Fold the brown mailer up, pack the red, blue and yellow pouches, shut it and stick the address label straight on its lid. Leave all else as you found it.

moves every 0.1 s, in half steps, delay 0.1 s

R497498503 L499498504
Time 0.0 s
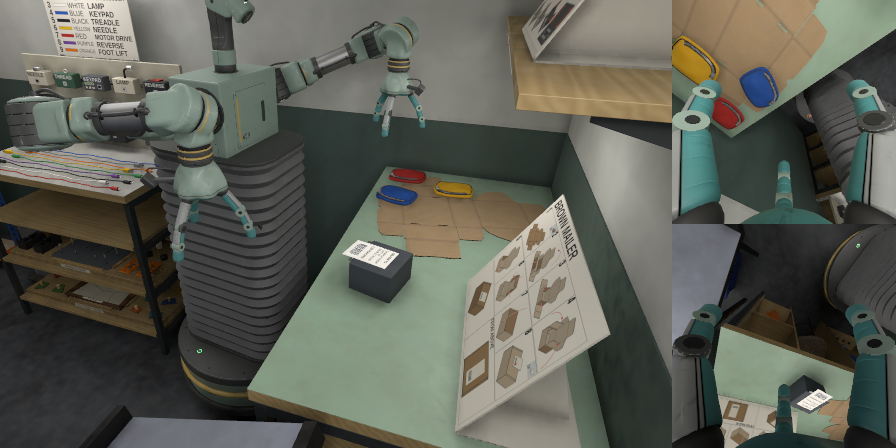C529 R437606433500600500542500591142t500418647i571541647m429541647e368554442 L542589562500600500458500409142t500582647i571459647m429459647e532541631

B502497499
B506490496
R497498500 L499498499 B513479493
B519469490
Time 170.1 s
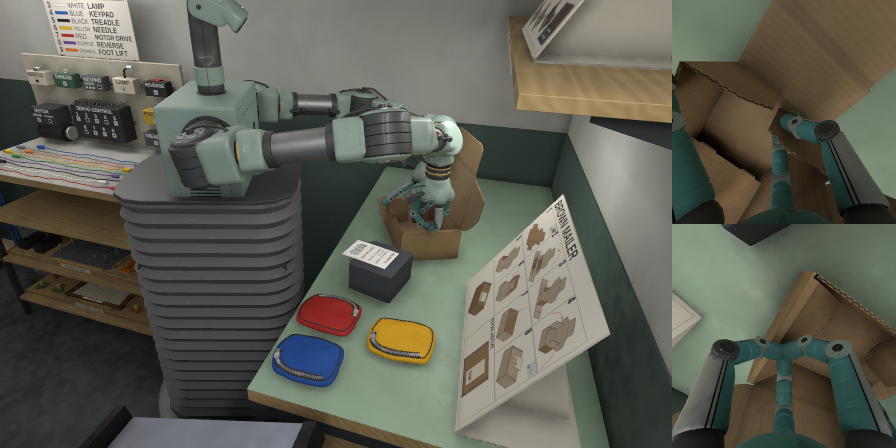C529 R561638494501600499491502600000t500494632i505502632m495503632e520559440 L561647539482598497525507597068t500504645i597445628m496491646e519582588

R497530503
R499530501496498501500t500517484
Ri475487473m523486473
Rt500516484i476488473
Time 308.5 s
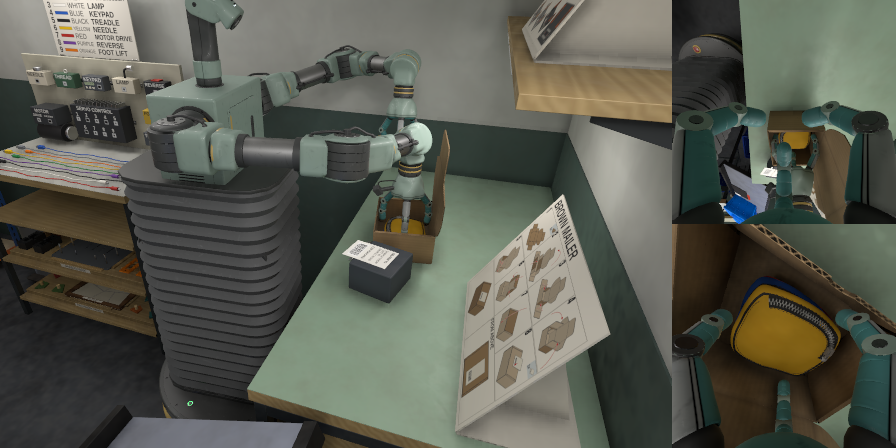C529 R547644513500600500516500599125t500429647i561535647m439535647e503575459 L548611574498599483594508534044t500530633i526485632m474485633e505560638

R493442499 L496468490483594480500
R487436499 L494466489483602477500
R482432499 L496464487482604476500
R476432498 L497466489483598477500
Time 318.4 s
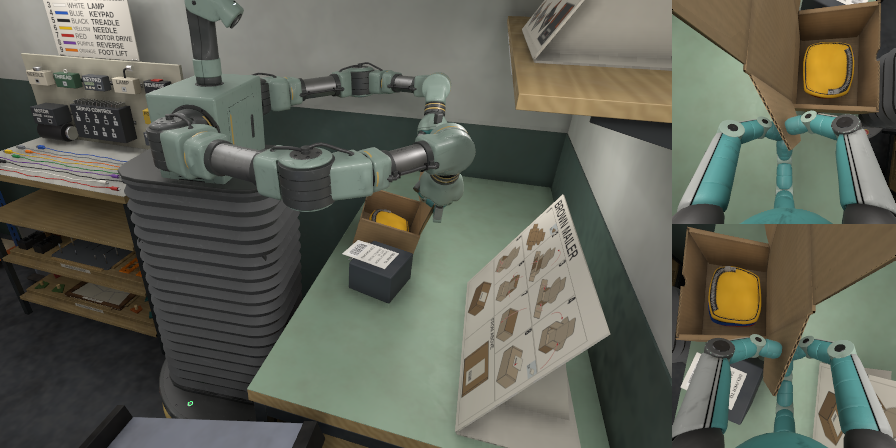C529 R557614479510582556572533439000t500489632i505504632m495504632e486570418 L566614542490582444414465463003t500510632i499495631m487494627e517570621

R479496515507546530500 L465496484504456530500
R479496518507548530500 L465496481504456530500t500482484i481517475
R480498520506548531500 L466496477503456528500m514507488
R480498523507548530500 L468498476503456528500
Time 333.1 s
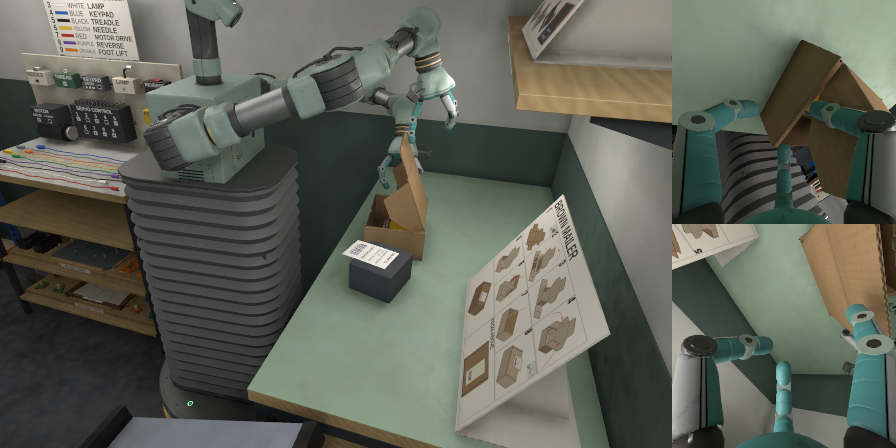C529 R566578513533594492473517595068t500478633i571541647m481511633e498541469 L547634551490588454575476438065t500540642i535480642m465480643e510577634

R459512504 L497504489
R459514504 L494508489
R460514505i501501499 L496510490
R460516508500500500500i502501499 L494512491
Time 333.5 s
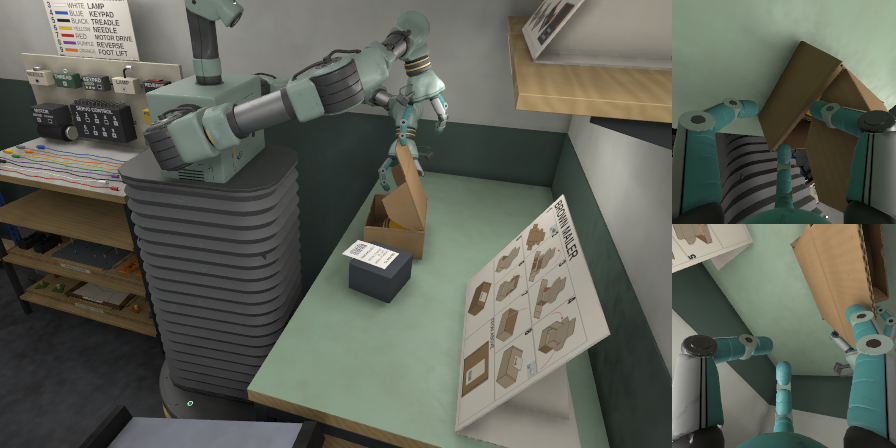C529 R560580514534594492473517595067t500478633i570541647m481511633e498542464 L547636549490588454575476438065t500540642i535480642m465480643e510578633

R460516508i503502498 L497512494
R462516507500502497500i504502498 L496512496
R463514506i504502498 L497512497
R473510504i503502499
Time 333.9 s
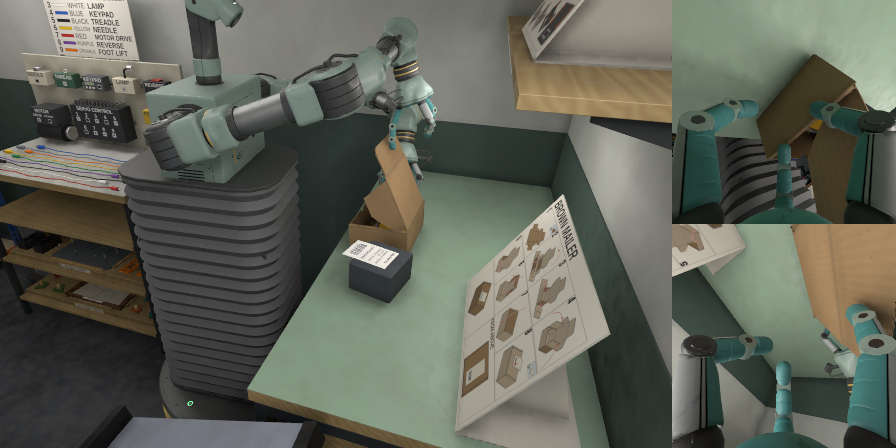C529 R554584516534594492473518595068t500478633i571541646m481511633e498543461 L547638548490588454575476438065t500540642i535480642m465480643e511579632

Ri501502500 L497502497
Ri498500501
R497498497
Ri497498501
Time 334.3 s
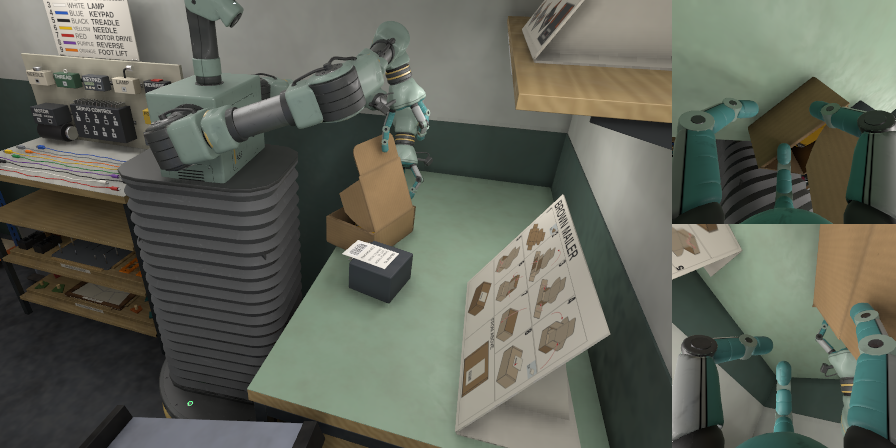C529 R551585517535593492474518595069t500478633i573542646m481511633e498544460 L547640548490588454575476438065t500540642i535480642m465480643e511580632

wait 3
R497496497
hold
hold
R496492499 L489484503500518500500
R496488499 L482474504500534500500
R493484499 L480470500500546500500
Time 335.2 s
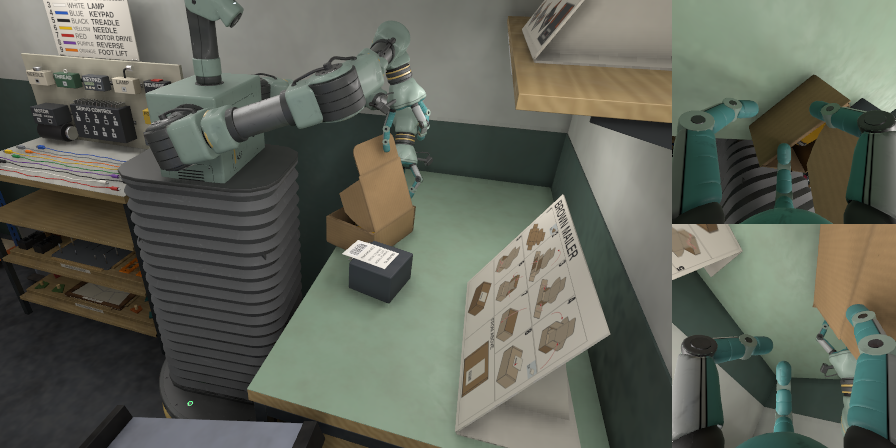C529 R551585516535593492474518595068t500478633i571541647m481511633e498544460 L546639549488588454572476435065t500540642i535480642m465480643e511580632

R490484499 L484478493501548499500
R489484500 L490486484501548499500
R489484500 L493494479500546500500
R489484500 L492504477501536501500
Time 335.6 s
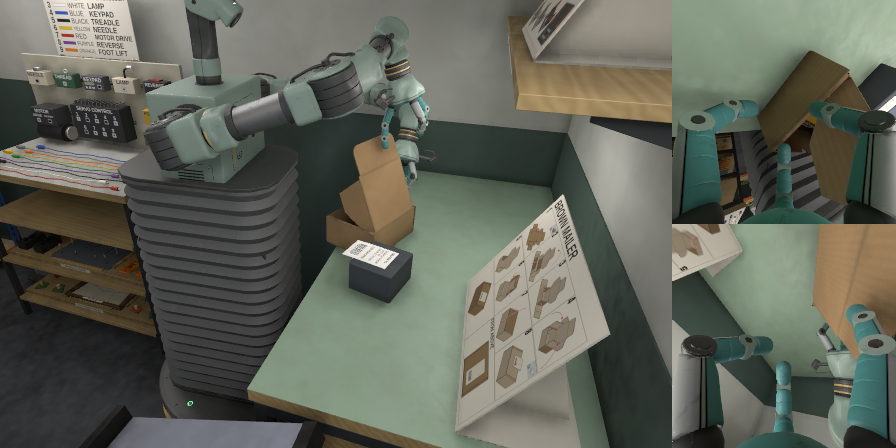C529 R550582517535593492474518595068t500478633i571541647m481511633e497542460 L544635548476588460551476417065t500540642i535480642m465480643e514577628

R487486501 L489512480501524501500
R487486501 L490516487
R487486501 L493514493
R484488504 L494512497
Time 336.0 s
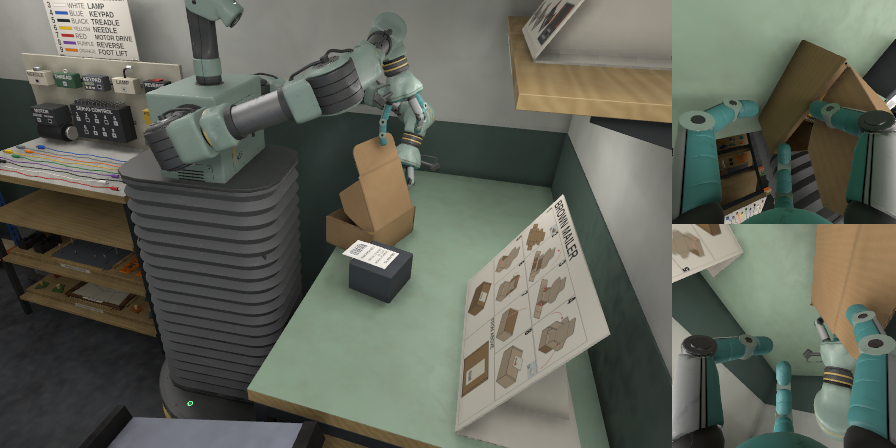C529 R548580517535593492474518595068t500478633i571541647m481511633e497541460 L543638545470588464539477411065t500540642i535480642m465480643e517577622

R480492506 L496508496
R479500510
R477506511
R476510515 Lt500501501
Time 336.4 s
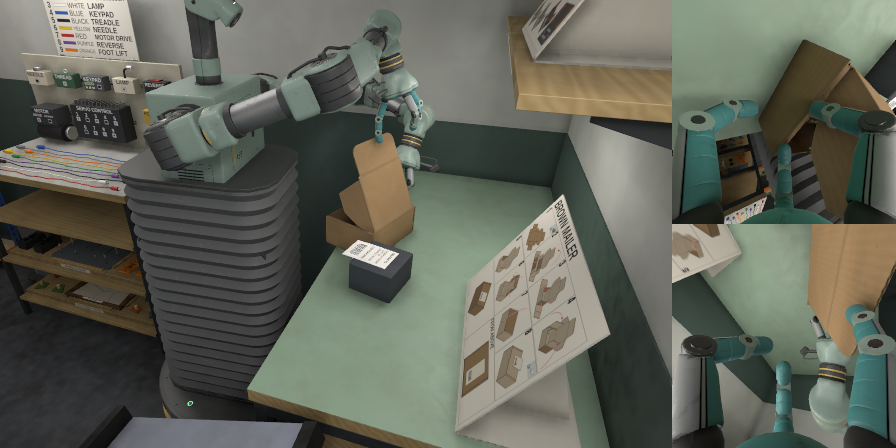C529 R545580518535593492474518595067t500478633i570540647m481511633e496540460 L542638545470588464539476411065t500540642i535480642m464480642e517577621

R474512517i502501500
R474512517i503502499
R476512515i505504498
R483508511i507506496 Lm501499501
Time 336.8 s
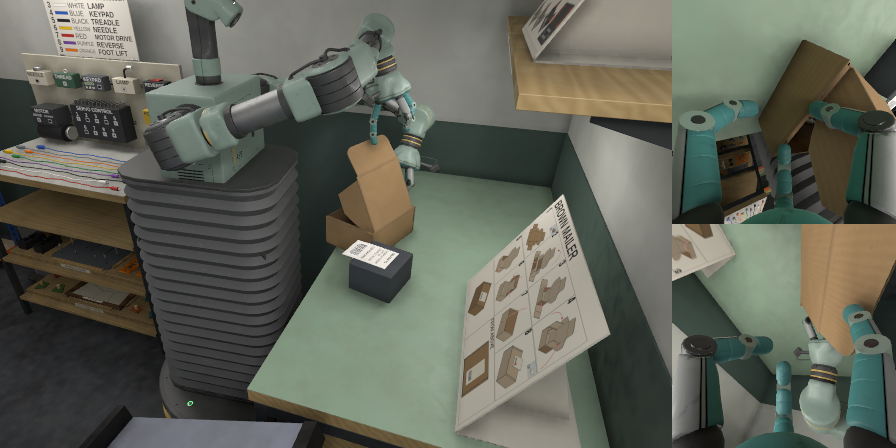C529 R541582521535593492474518595066t500478633i569539648m481511633e497540461 L542638545470588463539476411065t500540642i535480642m464480642e517577621

Ri507508495 Lm502499501
Ri504507496 L497500500
Ri499500500 Lt500499500
R496496499i496496503 Lm500501500
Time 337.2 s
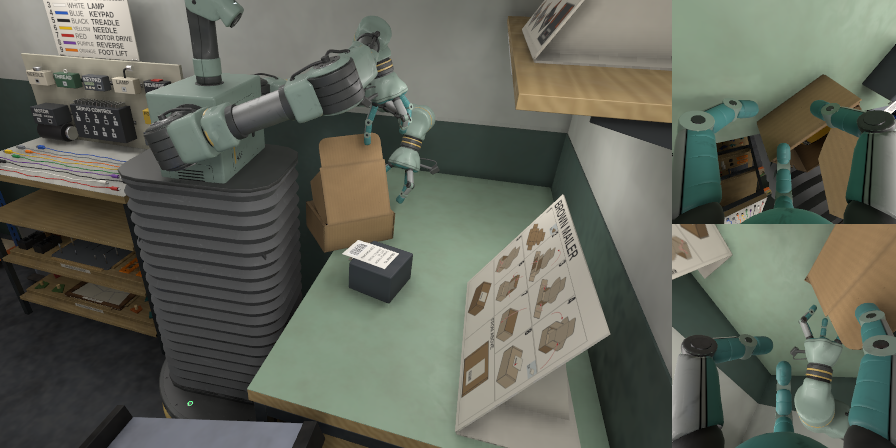C529 R540583523535593492474518595073t500478633i576547643m481511633e497541462 L542640545470588464539477411065t500541643i535480642m466479643e517578621

Ri495495503
hold
Ri498498501 L503492503494510494500t500496495i496502494m504502494
L508482511483528486500t500496494
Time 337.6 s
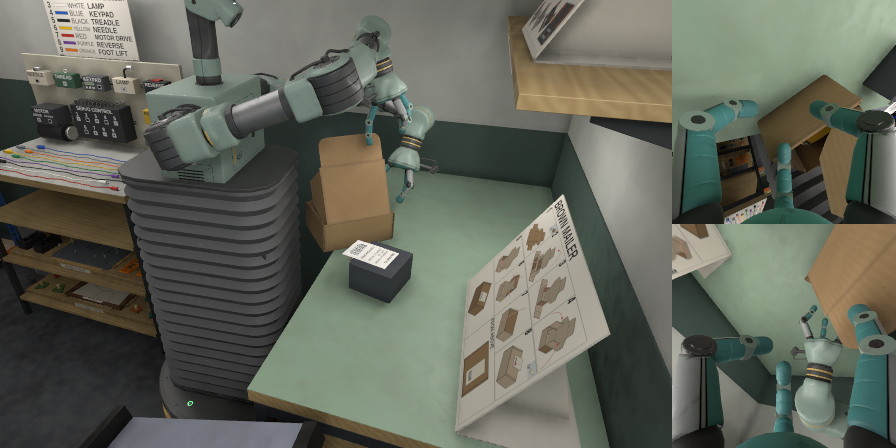C529 R540583523535593492474518595068t500478633i571542646m481511633e497541462 L542640545470588464539477411064t500540643i535480642m466480643e517578621

L517472520473546476500t500495494i496502494m503502494
L520468526469554472500i496502494m503502494
L517470523468558470500i497502496
L508476517466558472500t500499498m502501497
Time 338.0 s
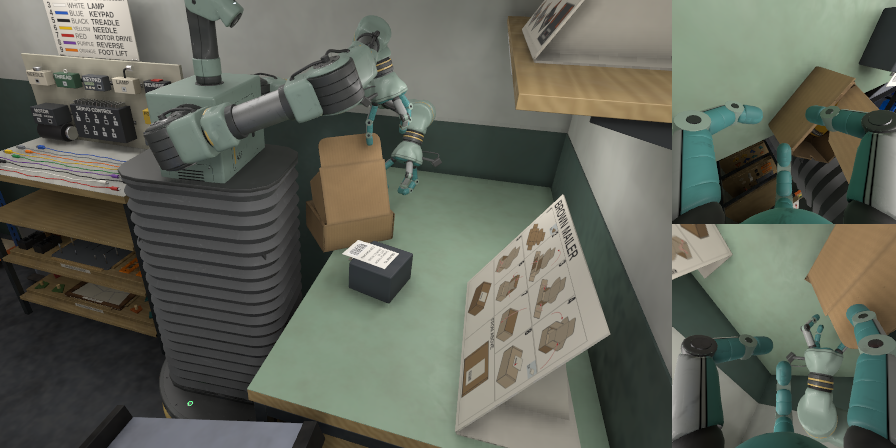C529 R540583523535593492474518595068t500478633i571541646m481511633e497541462 L545636548472586458511460409051t500534636i529483634m471483634e516577625

L501482513466558472500t500498497
L494488508466558472500t500497499i498501499m503501499
L491492506468558470500t500495500i492505496m508505496
L487494504466558472500t500500499i501500500m499500500
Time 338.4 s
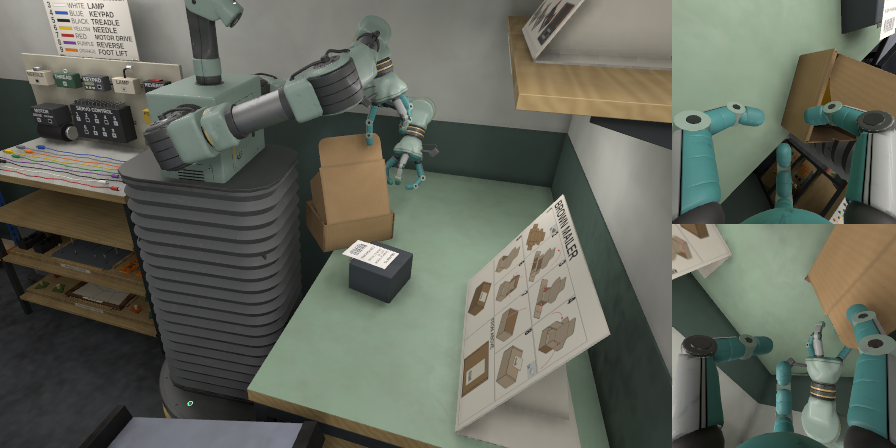C529 R540583523535593492474518595068t500478633i571541646m481511633e497541462 L546633550470582451473444422046t500532634i527485632m474484632e513578628

L487494501466558472500i502499501m497499501
L484494501466558472500
L483496500468556470500
L480496497468556470500
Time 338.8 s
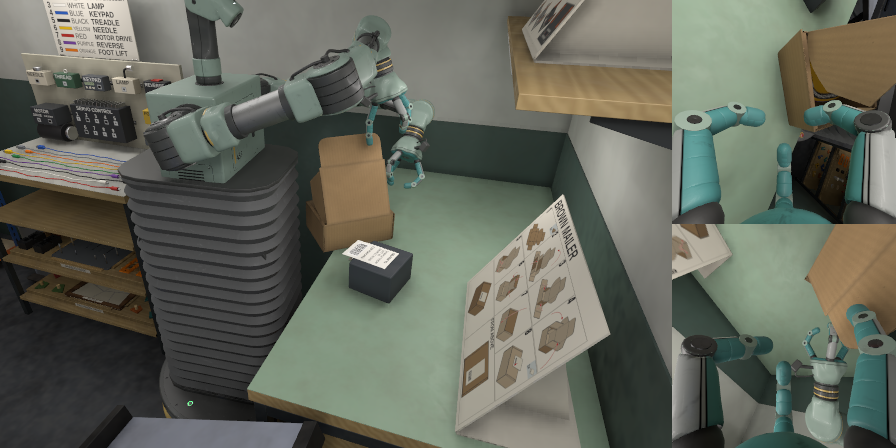C529 R540583523535593492474518595068t500478633i571541646m481511633e497541462 L544632551466577446436439453047t500532633i527485632m472485632e512581630

L472502491472550474500
L465506484477540480500
L456508479483530486500
L452512474486524489500
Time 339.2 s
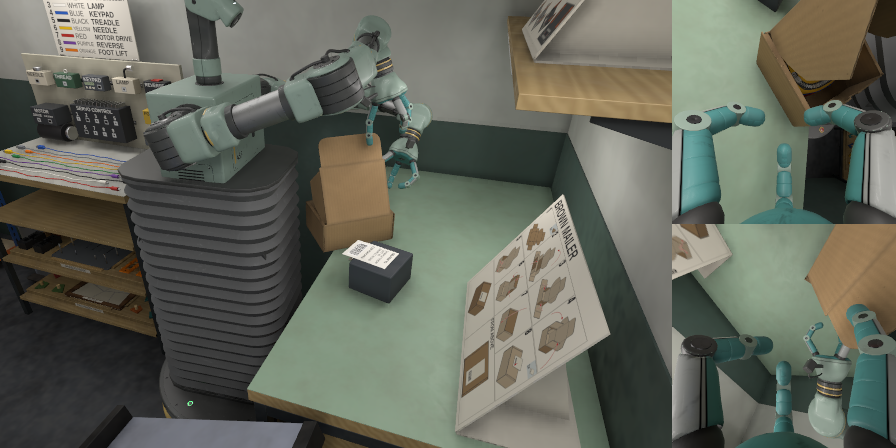C529 R540583523535593492474518595068t500478633i571541646m481511633e497541462 L540633549462574444421443479047t500532633i527485632m472484632e511583631

L451512473487522490500
L451512473487522490500
L459508479490518490500
L475504486
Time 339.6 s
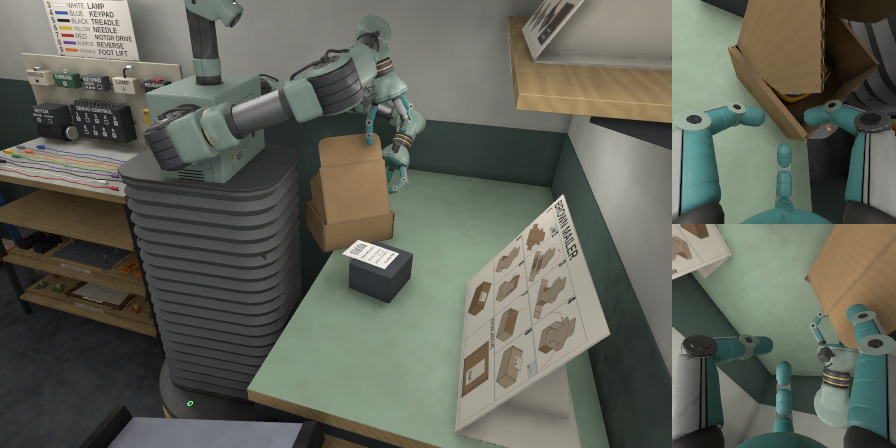C529 R540583523535593492474518595068t500478633i571541646m481511633e497541462 L532635545459572444416447494047t500532633i527485632m472484632e510586631

hold
L494498497
hold
hold
L496508499
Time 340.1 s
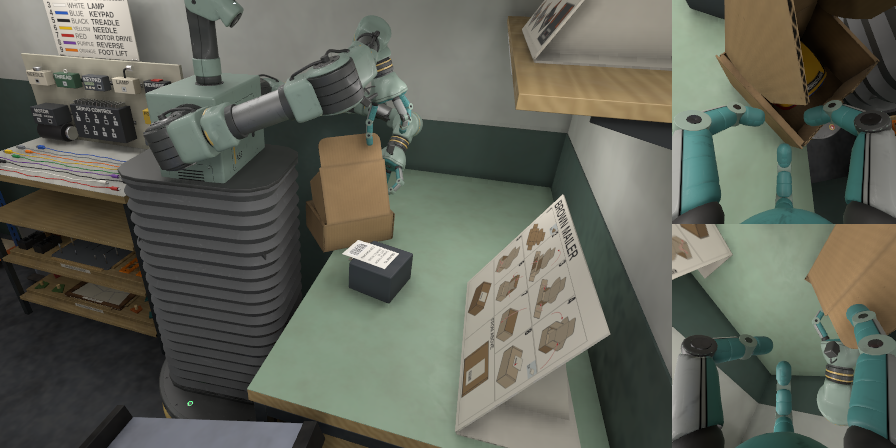C529 R540583523535593492474518595068t500478633i571541646m481511633e497541462 L530636544459572444414449497047t500532633i527485632m472484632e510587632

L494518497
L494526497
L494526497
L493524499
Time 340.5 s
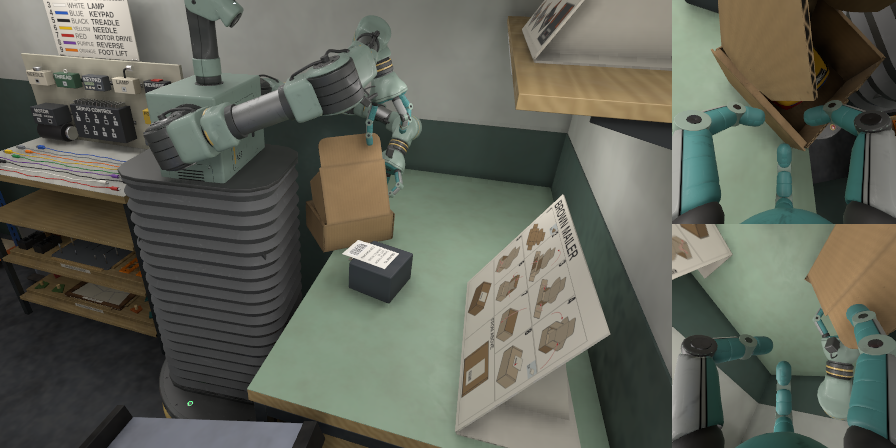C529 R540583523535593492474518595068t500478633i571541646m481511633e497541462 L529639544459572444414449497047t500532633i527485632m472484632e510588632

L494522497
L496522499500500500500
L496520499
L496514499
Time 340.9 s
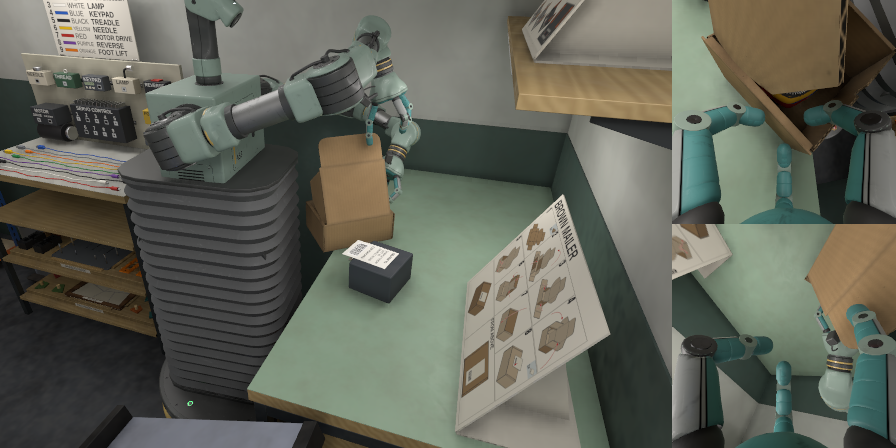C529 R540583523535593492474518595068t500478633i571541646m481511633e497541462 L529644544458572444414448497047t500532633i527485632m472484632e510591631

hold
hold
hold
Lt500496500i497502500m504502500
Lt500495500i496502500
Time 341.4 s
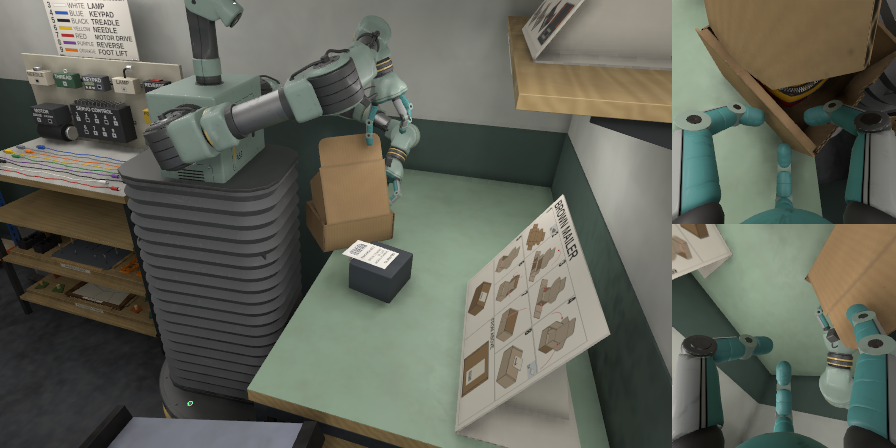C529 R540583523535593492474518595068t500478633i571541646m481511633e497541462 L528645543458572444414448497047t500532633i527485632m472484632e509592631

Li496502500m504502500
Lt500494500i496502500m504502500
Lt500494500i496502500m504502500
Li496502500m504502500
